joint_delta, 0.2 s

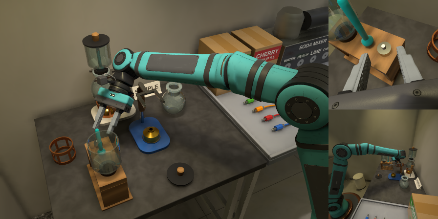R joints -9 21 86 52 87 71, 795 289 160, -25 75 -61, 95 32 0, 42. Camera 201 623 811, 53 -54 -66, -71 -70 0

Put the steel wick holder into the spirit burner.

R488501515504480494500
